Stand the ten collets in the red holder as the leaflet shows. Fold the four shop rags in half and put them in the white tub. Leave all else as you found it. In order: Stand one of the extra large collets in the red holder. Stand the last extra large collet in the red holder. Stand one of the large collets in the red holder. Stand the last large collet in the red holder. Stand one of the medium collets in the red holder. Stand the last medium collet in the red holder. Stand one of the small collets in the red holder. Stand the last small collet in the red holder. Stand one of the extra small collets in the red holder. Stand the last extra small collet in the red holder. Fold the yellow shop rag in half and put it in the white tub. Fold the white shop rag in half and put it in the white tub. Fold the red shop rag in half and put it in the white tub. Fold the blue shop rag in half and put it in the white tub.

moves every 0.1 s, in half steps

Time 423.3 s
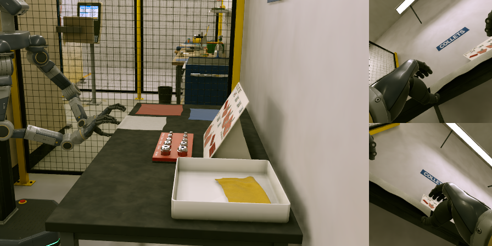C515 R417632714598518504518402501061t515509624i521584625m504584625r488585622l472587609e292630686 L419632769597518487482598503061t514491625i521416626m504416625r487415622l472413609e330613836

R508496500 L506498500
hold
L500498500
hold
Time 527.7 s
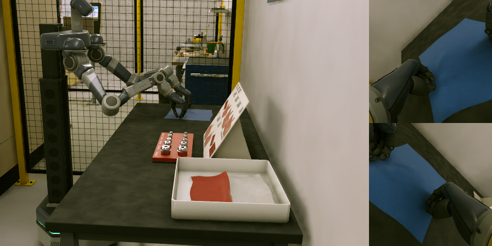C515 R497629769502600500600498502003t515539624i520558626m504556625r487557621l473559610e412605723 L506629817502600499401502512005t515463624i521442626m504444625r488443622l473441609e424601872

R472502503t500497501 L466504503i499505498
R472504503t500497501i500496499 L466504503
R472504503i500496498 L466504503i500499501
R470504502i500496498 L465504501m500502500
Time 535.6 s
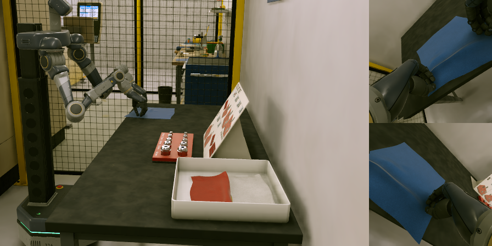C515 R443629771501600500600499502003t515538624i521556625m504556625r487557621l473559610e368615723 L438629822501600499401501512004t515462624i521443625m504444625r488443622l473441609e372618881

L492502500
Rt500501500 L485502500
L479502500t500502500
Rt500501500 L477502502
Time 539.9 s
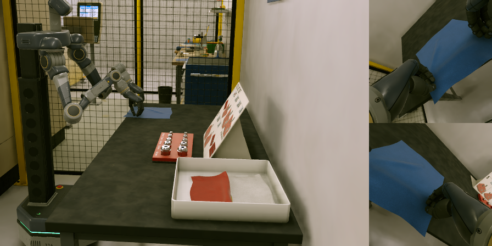C515 R439629772501600500600499502003t515538624i521556625m504556625r487557621l473559610e364617723 L435627822501600500401501512004t515463625i521444625m504446625r488443622l473441609e371618881

R496502499t499497500 L515514498m500498500
R496504499 L504516499
L498508501
R496502501t499496501 L496506501
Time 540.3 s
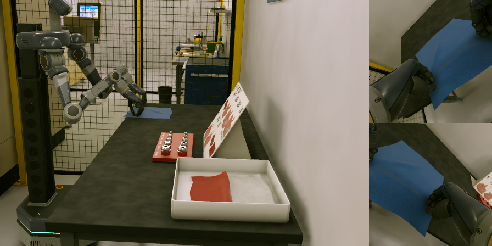C515 R438629772501600500600499502004t515538624i521557625m504556625r487557621l473559610e364618723 L437629822501600499401501512004t515463624i521443625m504444625r488443622l473441609e371618880

R494502500i500499500 L494506500m500500501
R489502501 L489506501
R485504502i500498500 L483506502t501500501
R481504501t500498501 L479506502i501501500
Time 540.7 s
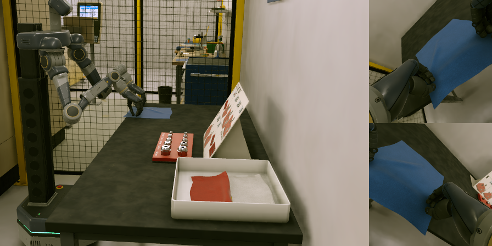C515 R437629772502600500600498502007t514536625i521560626m504556625r487557621l473559610e363618723 L436629822502600499401502512006t515463624i521443625m504441626r488443622l473441609e370619880

R481504503i500495499 L479508502
R482506503t501501500i500493498 L479508500m500505499
R485506502i500492497 L481510501m500507498
Rt501501499i500491497 Li499500500m500509497
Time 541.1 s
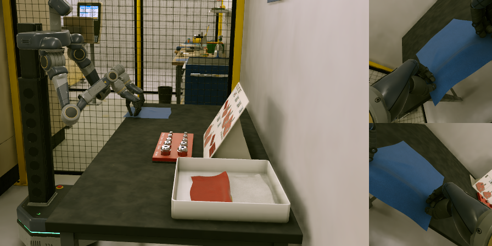C515 R435629772502600500600498502006t515536625i521560627m504556625r487557621l473559610e361619724 L433628822503600499401503512007t516463625i522444625m504438627r488443622l473441609e368620880

Rt501501500i499491497 Lt499500500m500510497
Ri500499500 Lm500510497
R498502501i500503501 Lm501509497
Rt501498501m500500501
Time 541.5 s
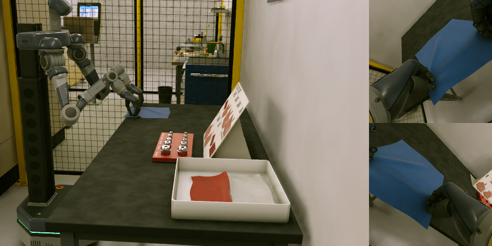C515 R434629772501600500600499502000t515539624i521553624m504556625r487557621l473559610e361620724 L433629822502600500401502512003t515461624i521444625m503444625r488443622l473441609e368620880

Rt501497501i500503501 Lt500502500
hold
R498504501t501496500 Lm500505498
R498506501t501496501m499501500 Lt499502500
R496506501 Lt499502500m500504498
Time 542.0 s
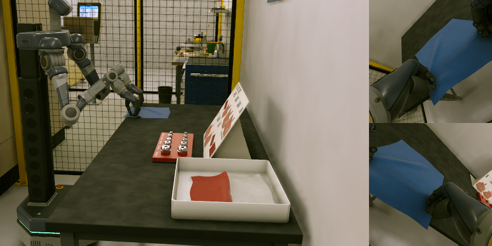C515 R434629772501600500600499502002t515538624i521555625m504556625r487557621l473559610e360620724 L433629822502600500401502512003t516462624i521444625m504445625r488443622l473441609e368620880

R493506502t501496501 L492506500
R489506501i500501500
R485506502t501495501 L492506500t499502501
R482506503 Lm501503499
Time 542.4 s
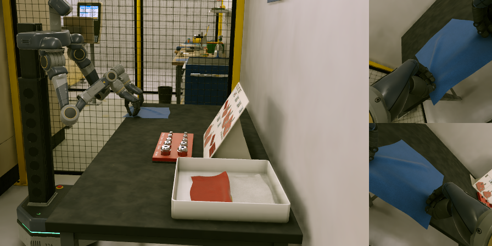C515 R433629772502600500600498502005t516538624i521559626m503557625r487557621l473559610e359620724 L433629822502600499401502512003t515462624i521444625m504445625r488443622l473441609e368620880

R482508503t500496501m501500500 L490506499t498503501i501499500
R485508502i500495499
R487508503i500492498 Lm500503499
R489508503i500490498
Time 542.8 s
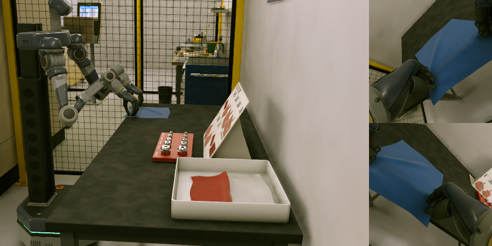C515 R431628772502600500600498502010t516535625i521563627m504557625r487557621l473559610e358621725 L432629822502600499401502512003t515462624i521443625m504444625r488443622l473441609e367620880

Rt500499501i500489497
Rt500500501i499489497 Li500501500m500503499
Rt499500500i499489496 Lt499504501
Ri500499500 Lt499504501
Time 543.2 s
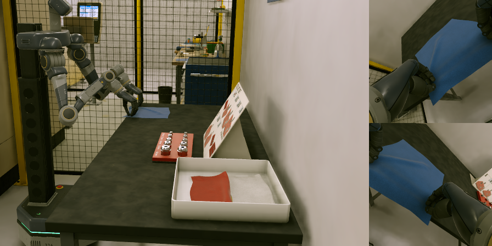C515 R430629772501600500600499502001t515539624i521552624m504557625r487557621l473559610e358621725 L432629822502600500401502512003t515462624i522444625m504444625r488443622l473441609e367620880

Ri500504501m500499500 L494506500m500502499
Rt500496501 Li499500500
R493506502i500503501
R489506501 Lt499505501
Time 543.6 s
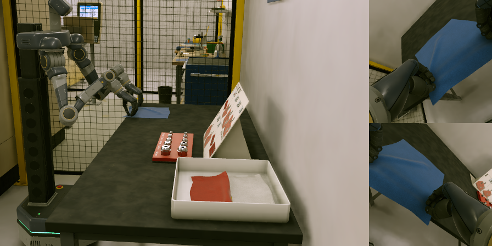C515 R430629772501600500600499502003t515538624i521556625m504557625r487557621l473559610e358621725 L432629822502600499401502512003t515462624i521444625m504444625r488443622l473441609e367620880

R485506502
R481506503t500496501
R483508502t500496501m500496499
R489508501m500495499 Lt500505502
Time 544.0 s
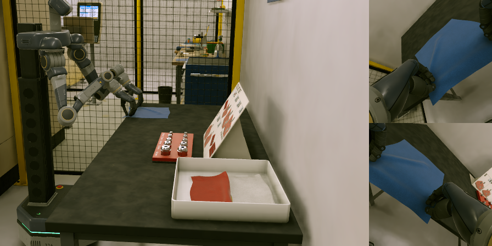C515 R428629772502600500600498502007t515536625i521556626m504560626r487557621l473559610e355622726 L432629822502600499401502512004t514462624i521444625m504444625r488443622l473441609e367620880

R493502502m500494499 L494502500
R493494502t500501500m500493498e510494492 L494492500
R496484501t500503499m500494498e515490490 L492484500t500506501
R498478499m500499499e519488491 L489480501t500501500m500499500
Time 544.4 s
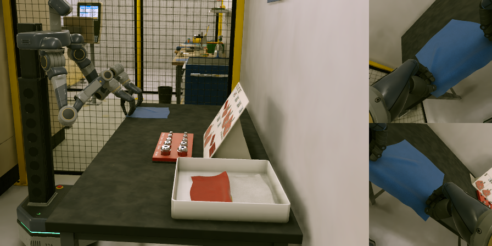C515 R427627772501600500600499502005t515535625i521556626m504554625r487557621l473559610e357621725 L431627822501600500401501512007t514467626i521444625m504446624r488443622l473441609e369620880

R498482499m500502501 L489484501t500497499m500498501
Rm500503501
Lt500497499
hold
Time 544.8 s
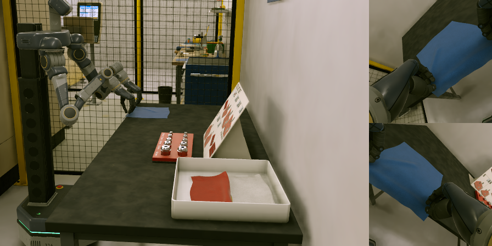C515 R427625772501600500600499502004t515537624i521556626m504556625r487557621l473559610e359620724 L430625822501600499401501512005t515464625i521444625m504444625r488443622l473441609e369619880

hold
hold
hold
hold
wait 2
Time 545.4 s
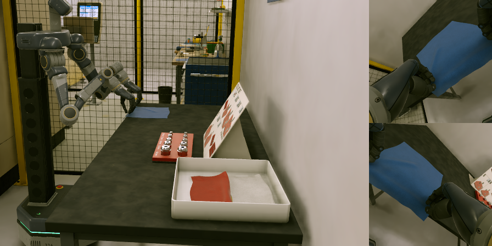C515 R427625772501600500600499502004t515537624i521556626m504556625r487557621l473559610e359620724 L430625822501600500401501512004t515463624i521444625m504444625r488443622l473441609e369619880

B496500500
B485500500
B469499500
B456499500
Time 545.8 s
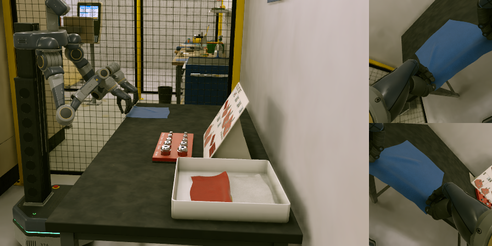C515 R419626772500600500600500502004t515537624i521556626m504556625r487557621l473559610e352620724 L422626822500600499401500512005t515463624i521444625m504444625r488443622l473441609e363619880

B448499500
L494496500 B446499500
B449499500
R506504500 B459499500
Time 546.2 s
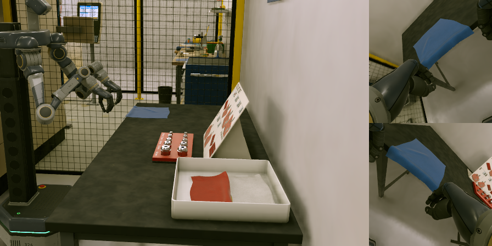C515 R395625773501600500600499502004t515537624i521556626m504556625r487557621l473559610e329620724 L397625823501600500401501512005t515463624i521444625m504444625r488443622l473441609e340619880

B472499500
B488500500
hold
hold
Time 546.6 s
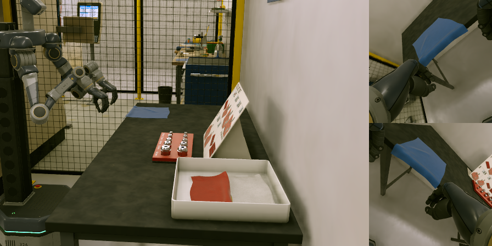C515 R391625773501600500600499502004t515537624i521556626m504556625r487557621l473559610e322620724 L393625823501600500401501512005t515463624i521444625m504444625r488443622l473441609e332619881

hold
hold
hold
hold
